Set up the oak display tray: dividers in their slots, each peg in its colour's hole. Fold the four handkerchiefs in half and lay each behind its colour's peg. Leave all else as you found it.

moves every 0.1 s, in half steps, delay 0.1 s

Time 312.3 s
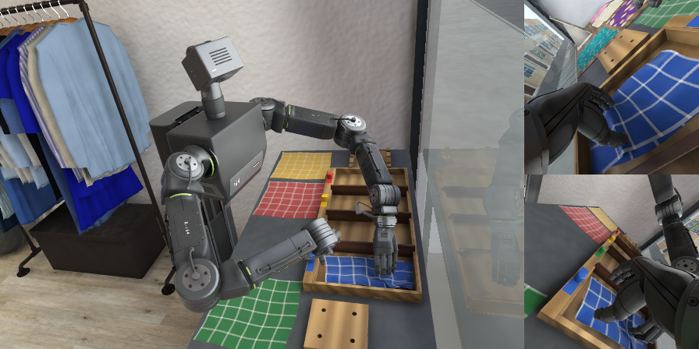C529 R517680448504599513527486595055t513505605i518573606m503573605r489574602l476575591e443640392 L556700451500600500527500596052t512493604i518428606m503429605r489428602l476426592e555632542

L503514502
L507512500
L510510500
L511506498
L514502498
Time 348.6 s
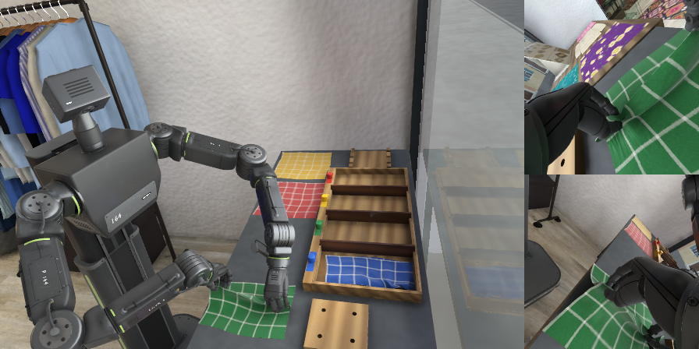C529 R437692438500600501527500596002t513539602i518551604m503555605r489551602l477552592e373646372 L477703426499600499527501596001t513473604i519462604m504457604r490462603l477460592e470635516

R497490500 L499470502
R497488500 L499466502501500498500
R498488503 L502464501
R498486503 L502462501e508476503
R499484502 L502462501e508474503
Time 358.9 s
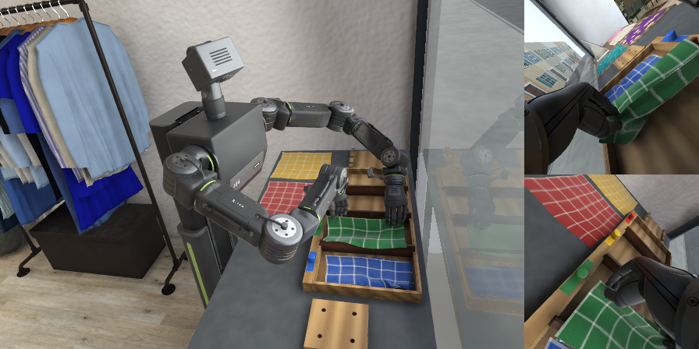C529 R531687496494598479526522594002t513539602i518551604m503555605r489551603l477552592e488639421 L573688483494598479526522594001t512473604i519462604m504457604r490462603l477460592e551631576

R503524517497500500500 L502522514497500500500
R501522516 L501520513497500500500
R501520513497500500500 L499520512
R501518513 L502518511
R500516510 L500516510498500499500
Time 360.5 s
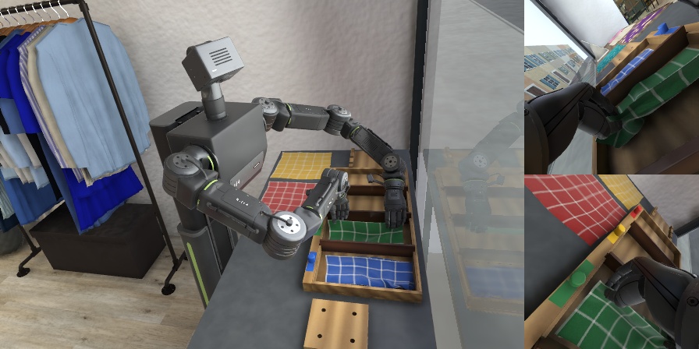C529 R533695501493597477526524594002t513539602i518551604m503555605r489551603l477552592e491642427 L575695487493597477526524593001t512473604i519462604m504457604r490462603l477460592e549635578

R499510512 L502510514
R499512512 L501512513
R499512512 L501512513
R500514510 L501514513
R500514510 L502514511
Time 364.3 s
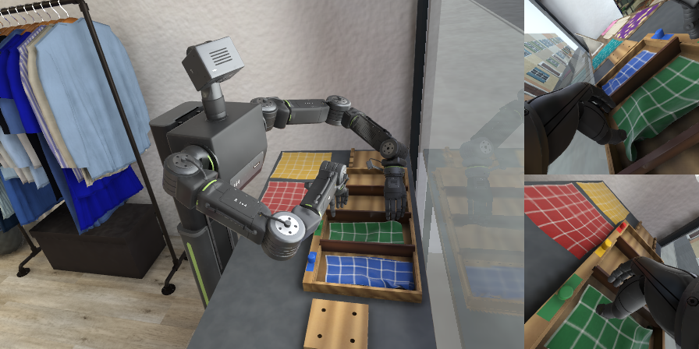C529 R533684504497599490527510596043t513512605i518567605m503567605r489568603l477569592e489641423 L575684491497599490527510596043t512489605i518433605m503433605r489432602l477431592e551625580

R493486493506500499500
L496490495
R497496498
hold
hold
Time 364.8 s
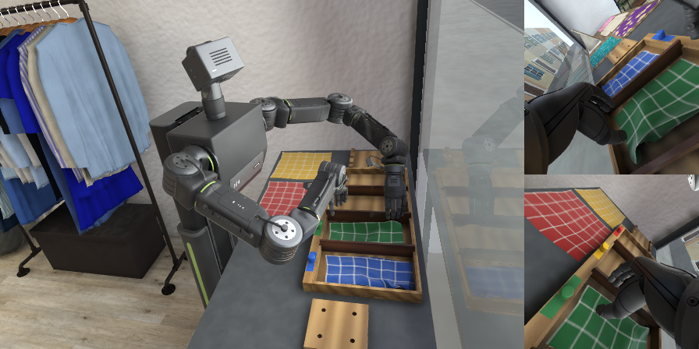C529 R533682503498600493527507596043t513511605i518567605m503567605r489568603l477570592e488641422 L575682490498600493527507596044t512489605i518432605m503432605r489432602l477430592e552624579

hold
hold
L496498499
R497500498
L497498498
hold
R496498499
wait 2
L494502501t500498500i500502500m500502500r500502500l500502500
L494504501503500500500t501495500r500505500l500505500
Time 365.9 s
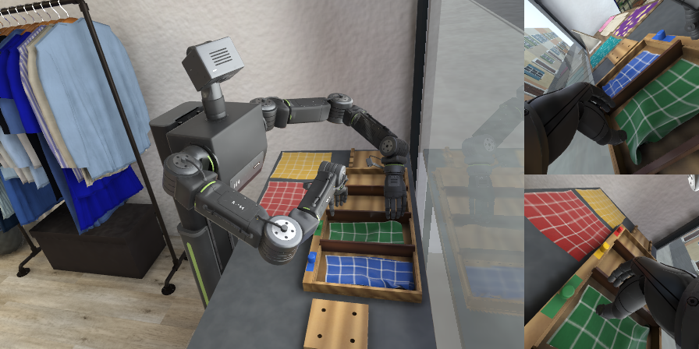C529 R532682503498600493527507596043t513511605i518567605m503567605r489568603l477570592e488641422 L575682489498600493527507596044t512489605i518433605m503432605r489432602l477431592e552624579

L493506503504500498500t500497500i500502500m500502500r500502500l500501500
L493508503506500499500t500498500i500502500r500506500l500505500
L493510503507500497500t500492499i500505499m500503499l500505500
L495512504507500497500t500496500i500505500m500505500l500504500
L495512504507500497500t500496500i500505500m500505500r500505500l500505500
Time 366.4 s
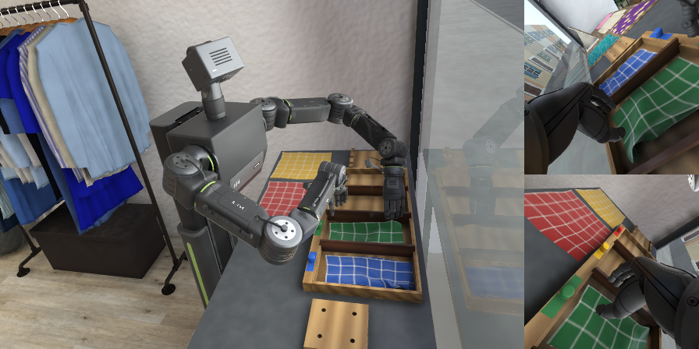C529 R532682503498600493527507596043t513511605i518567605m503567605r489568603l477570592e488641422 L574684490499600497527503596031t513481604i518438605m503437605r490440602l477438592e552624578

L495512504507500497500t500497500i500506500m500506500r500505500l500505500
L494514501508500499500i500505500m500505500r500505500l500505500
L494514501510500497500t500494500i500507500m500507500r500505500l500505500
L494516501510500497500t500490500m500510500r500505500l500506500
L496514502510500497500t500496500i500505500m500505500r500505500l500506500
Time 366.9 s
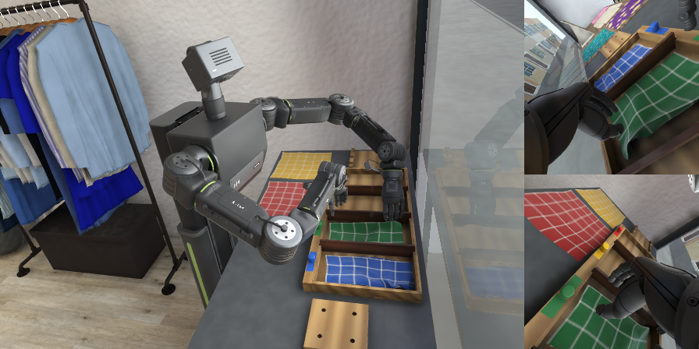C529 R532682503498600493527507596043t513511605i518567605m503567605r489568603l477570592e488641422 L574687491501600502527497596015t513475604i518447605m503447605r489447602l476446592e553624577

L496514502510500497500t500496500i500505500m500505500r500505500l501506500
L496514502510500497500t500496500i500505500m500505500r500505500l501506500
L496516502510500497500i500505500m500505500r500505500l500506500
L497516500510500497500t500496500i500505500m500506500r500505500l500505500
L497514500510500497500t500496500i500506500r500504500
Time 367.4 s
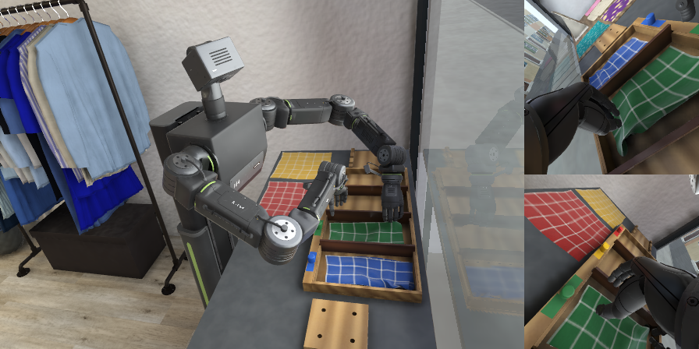C529 R532682503498600493527507596043t513511605i518567605m503567605r489568603l477570592e488641422 L574691492502600509527491596001t513468604i518454606m503455606r489455602l477455592e553625575

L497514500510500497500t500496500
L497512500510500497500i500502499m500501499
L497512500508500496500t500493497i499505498m500503498
L497510500507500497500t501487495i499508497m500504498
L497508500507500497500t501495498i500504499m500501500
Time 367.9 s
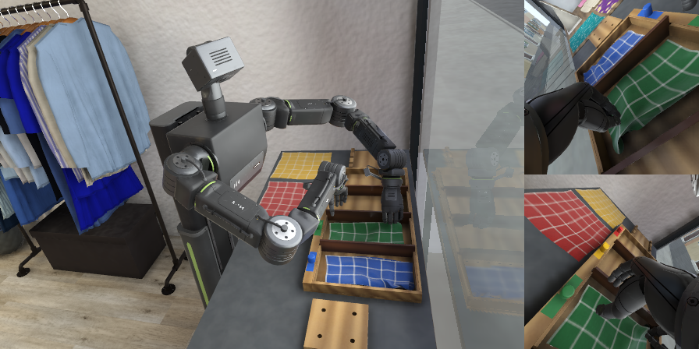C529 R532682503498600493527507596043t513511605i518567605m503567605r489568603l477570592e488641422 L574693492504599515527485595000t512464604i518457605m503459604r489457602l477456592e554625573

L497506500t501497499
L497506500
L497506500
L499506502
L499508502
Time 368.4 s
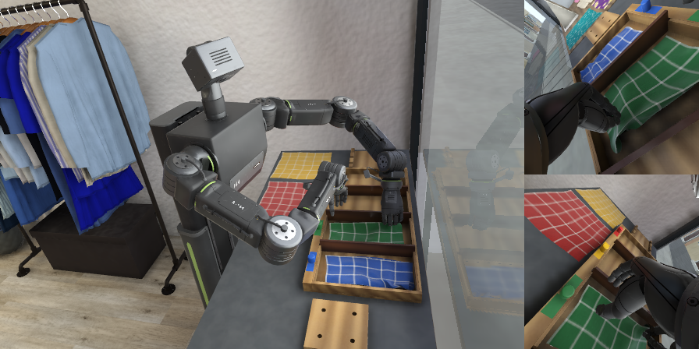C529 R532682503498600493527507596043t513511605i518567605m503567605r489568603l477570592e488641422 L574695492505598517526483595000t512465604i518458606m503459605r489457602l477456592e554625572

L499508502
L499508502
L498508503
L499510504
L499510504
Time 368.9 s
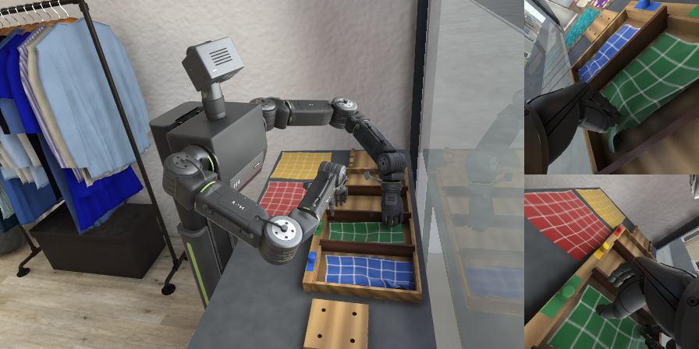C529 R532682503498600493527507596043t513511605i518567605m503567605r489568603l477570592e488641422 L574697493505598517526483595000t512465604i518458606m503459605r489457602l477456592e554626572

L499510504
L499510504t501494498i499505498m500502499r500504500l500504500
L499510504t502487495i499508497m500504498
L501510506t502483493i498510496m500505498
L501510506
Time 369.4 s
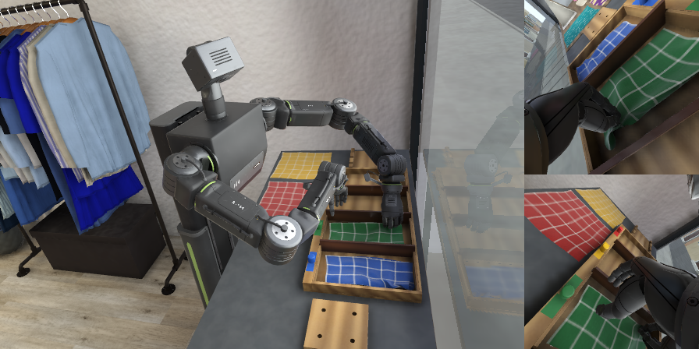C529 R532682503498600493527507596043t513511605i518567605m503567605r489568603l477570592e488641422 L575700494505598517526483595000t512463603i518458605m503460604r489461602l477460592e553627572

L501510506m501504498
L501510506i500511495
L501508506
L502508504
L502506504
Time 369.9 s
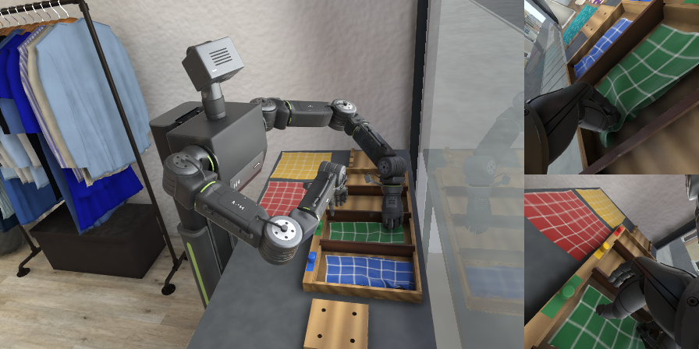C529 R532682503498600493527507596043t513511605i518567605m503567605r489568603l477570592e488641422 L575702495505598517526483595000t512462603i519459605m503460605r489461602l477460592e553628572

L502506504i498510496
L502506504
L502506504
hold
Lt503486494m500505498
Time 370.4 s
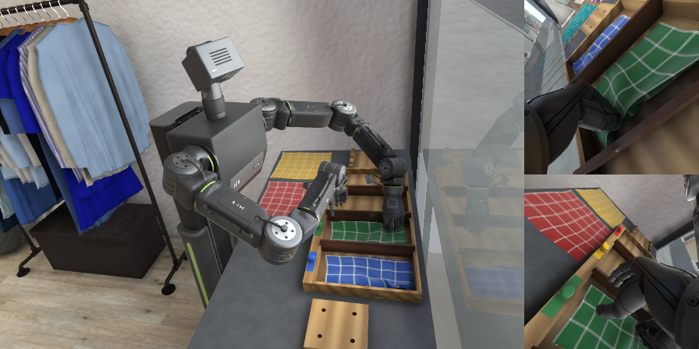C529 R532682503498600493527507596043t513511605i518567605m503567605r489568603l477570592e488641422 L576703496505598517526483595000t512462603i518458605m503460605r489461602l477460592e553629572

L500500500
hold
Lt503485494
hold
Li498511495
R498500499 L497496500t503487494i499510496l500499500
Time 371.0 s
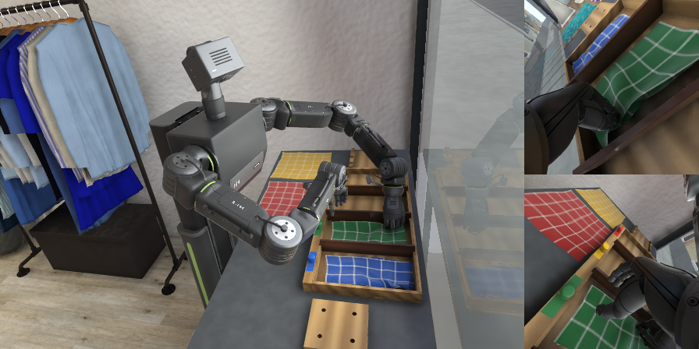C529 R532682503498600493527507596043t513511605i518567605m503567605r489568603l477570592e488641422 L576703496505598517526483595000t510461603i516458605m502460605r489461602l477460592e553629572

R498504499501500498500 L497492500t503495498i500504498m501500499r500496500l500497500
R498508499 L496488499t503504500i501499499m501495500r500494499l500494500
R498510499 L497486498t502508501i500495500m500492500l500492500
R498512499 L495484496t502505501i500495500m500495500r500494500l500495500
R498512499503500500500 L494484498t502505501i501493500m500495500r500494501l500495500e504488498
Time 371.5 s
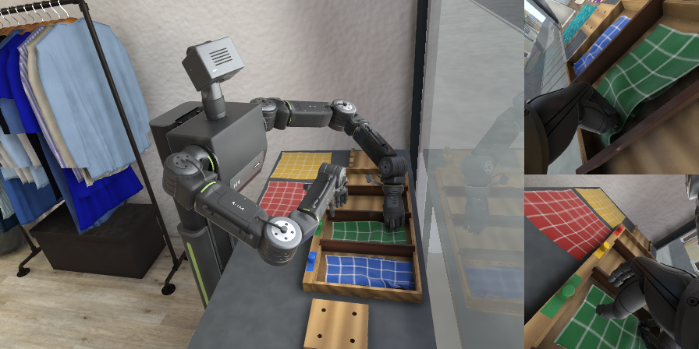C529 R533684503498600494527507596043t513511605i518567605m503567605r489568603l477570592e487642422 L576702496505598517526483595000t512468604i517458605m503454605r489455601l477453592e553628573

R498512499 L494484498t501504500i500493500m501496500r500494501l500495500
R498512499 L494484498i500492500
R498512499 L492486497499500502500t500503500i500495500m500497500r500497500l500496500
R498512496501500498500 L492486494497500500500i500497500r500498500
R498510496 L490486493496500502500t500503500i500497499m500497500r500497500l500497500
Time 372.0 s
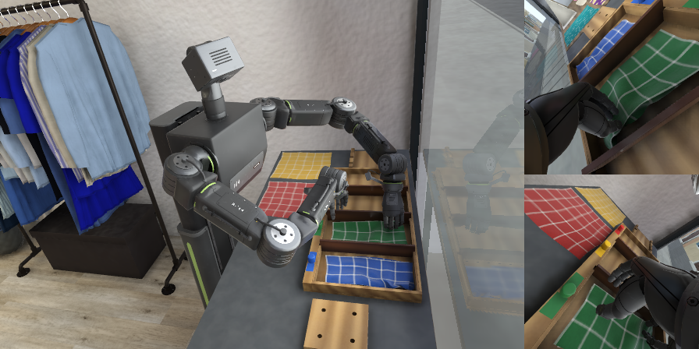C529 R533686503498600495527505596043t513511605i518567605m503567605r489568603l477570592e486644422 L575699495505599516526483595011t513472604i517449606m503449605r489448602l477447592e553626573

R498510496503500500500 L487486491494500501500i500498500
R500508497503500500500 L484486491t500504500i500497500m500496500r500497500l500497500
R500508497 L483486490494500501500
R500508497504500498500 L480486490t500504500i500497500m500497500r500496500l500496500
R498508496 L478486489494500501500i500497500
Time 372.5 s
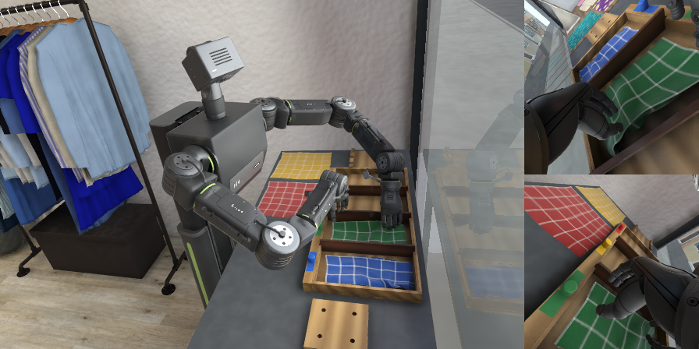C529 R533688502499600496527504596043t513511605i518567605m503567605r489568603l477570592e485645421 L573696494504599513527487595020t512477604i517445605m503444605r489444602l477443592e553626574

R498508496 L477488488t500503500i500496500m500497500r500496500l500496500
R498508496503500500500 L475488487494500501500
R500508497 L475490487496500502500t500504500i500497500m500496500r500497500l500497500
R500510497503500500500 L474490488495500504500t500503500
R500510497 L474492491495500504500t500504500i500496500m500496500r500497500l500496500
